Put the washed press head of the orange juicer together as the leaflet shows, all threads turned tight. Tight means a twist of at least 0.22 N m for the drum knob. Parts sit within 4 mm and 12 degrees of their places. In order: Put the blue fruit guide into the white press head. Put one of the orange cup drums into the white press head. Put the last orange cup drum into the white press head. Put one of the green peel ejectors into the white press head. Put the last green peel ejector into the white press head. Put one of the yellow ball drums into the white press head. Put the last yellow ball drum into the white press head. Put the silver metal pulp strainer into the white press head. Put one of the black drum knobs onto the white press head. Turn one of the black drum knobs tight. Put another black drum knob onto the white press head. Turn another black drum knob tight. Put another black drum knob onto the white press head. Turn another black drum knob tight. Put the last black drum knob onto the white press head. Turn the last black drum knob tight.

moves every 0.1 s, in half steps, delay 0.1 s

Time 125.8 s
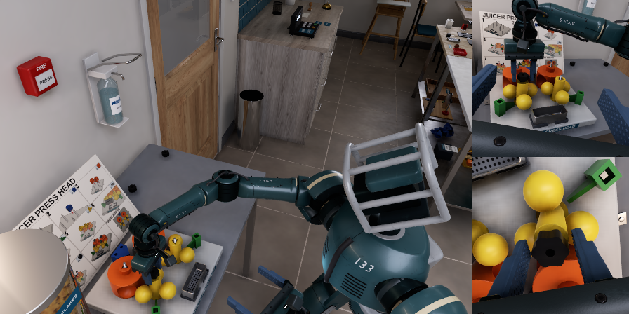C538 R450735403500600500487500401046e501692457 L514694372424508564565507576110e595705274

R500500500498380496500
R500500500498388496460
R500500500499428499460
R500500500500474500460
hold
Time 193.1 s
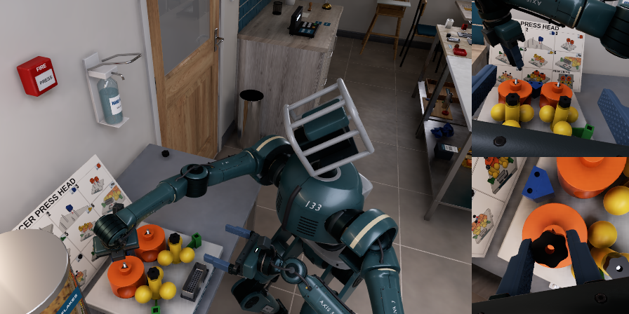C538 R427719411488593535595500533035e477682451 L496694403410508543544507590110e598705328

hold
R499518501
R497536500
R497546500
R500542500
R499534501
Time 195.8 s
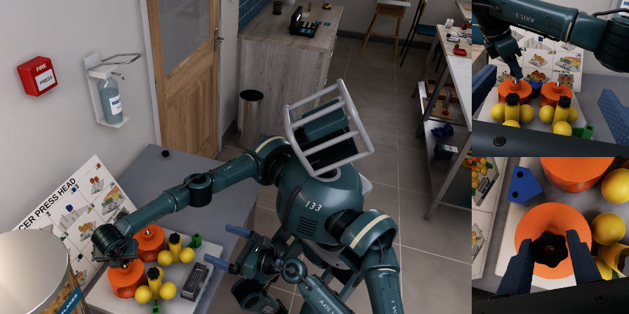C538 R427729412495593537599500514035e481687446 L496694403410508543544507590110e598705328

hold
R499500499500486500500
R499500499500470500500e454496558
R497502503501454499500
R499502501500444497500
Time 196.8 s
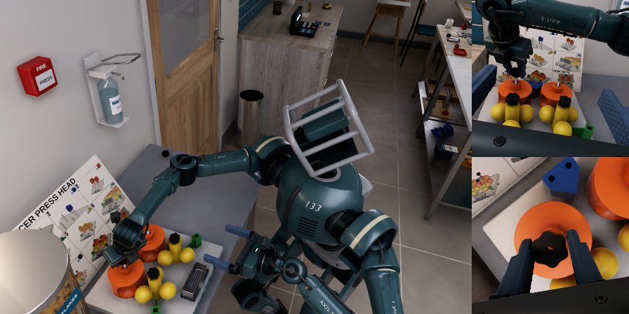C538 R427729411470593523559500581035e466685470 L496694403410508543544507590110e598705328

R499500499500438497500
R499500499500436497500
R500500497500436497500
R500500497500438497500
R500502497500438497500
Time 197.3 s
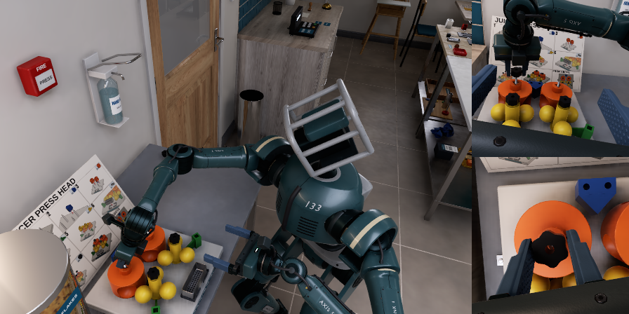C538 R427728411463593502504499600035e462685483 L496694403410508543544507590110e598705328

R499504499500436497500
R499502499500436497500
R500502497499436499500
R501502499500436500500
R501502499501436499500
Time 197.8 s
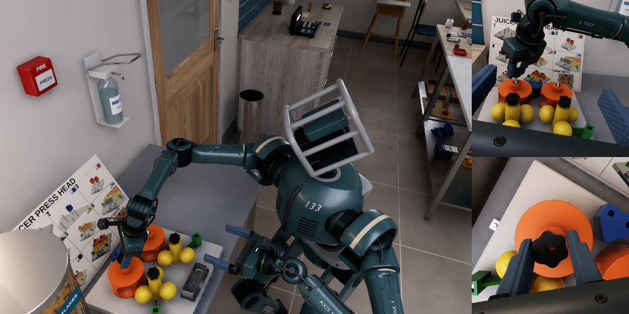C538 R427729410468593481447499585035e461688494 L496694403410508543544507590110e598705328

R501502499500438497500
R501502499500438497500
R500502500500436497500
R501502499500436497500
R501504499500436500500
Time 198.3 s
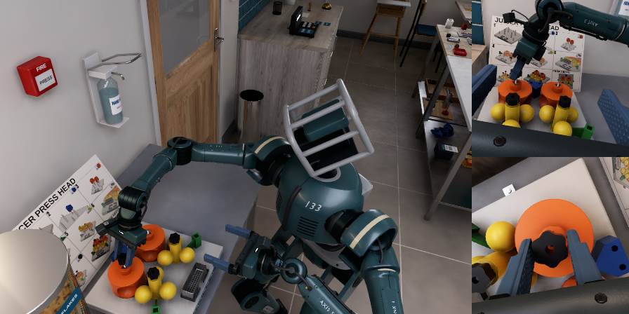C538 R427729410485593467409500541035e460691498 L496694403410508543544507590110e598705328

R501502499500440500500
R503502500501448499500
R503502500501462499500
R501500499500476500500
R500500500500488500500
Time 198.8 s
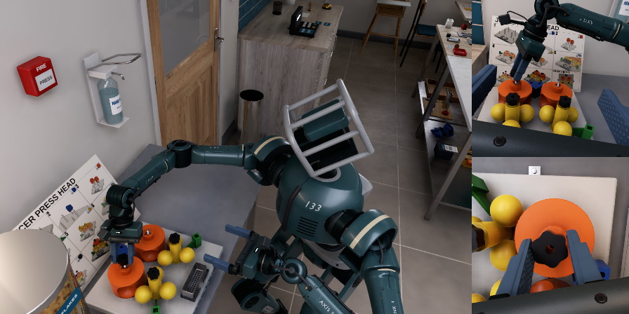C538 R427729410499593463400500501035e460692496 L496694403410508543544507590110e598705328

R500500500
hold
hold
R499502501
R499506501
R499510501
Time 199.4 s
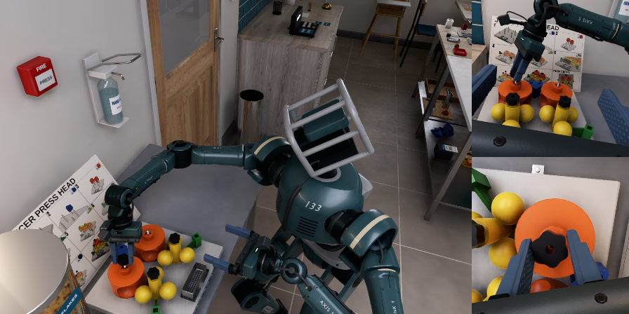C538 R427730410500593464400500499035e460693496 L496694403410508543544507590110e598705328

R499512501
R499514501
R500514500
R500514500
R500514500
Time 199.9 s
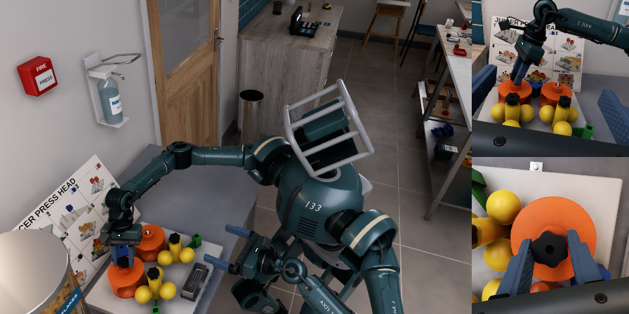C538 R427733410500593464400500500035e460694497 L496694403410508543544507590110e598705328

hold
R500508500
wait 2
R500508500500512500500
R500508500500528500500
R497508500501546501500
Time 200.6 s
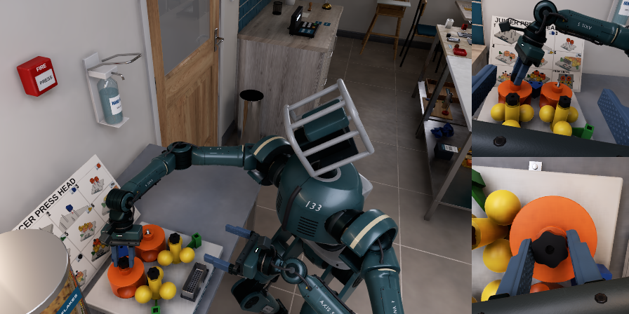C538 R427733410498593463400500506035e460694498 L496694403410508543544507590110e598705328

R497508500500558503500
R497508500500564503500
R499508501500566503500
R499508501502566504500
R499506501503564503500
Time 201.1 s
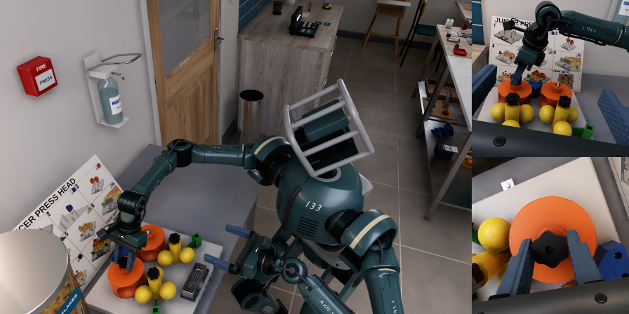C538 R426734410479593469417500556035e460693498 L496694403410508543544507590110e598705328

R499506501503564503500
R499506501503564503500
R499506501503564503500
R500506503503566503500
R500504503502566504500
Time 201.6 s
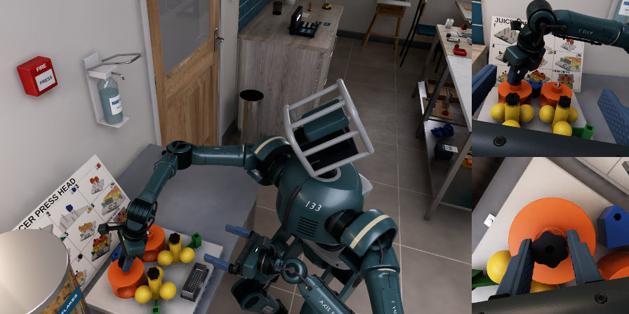C538 R426734411466593486462501593035e461691491 L496694403410508543544507590110e598705328

R500504503503564503500
R501504501503564503500
R501504501503564503500
R501504501503560503500
R501504501501552501500
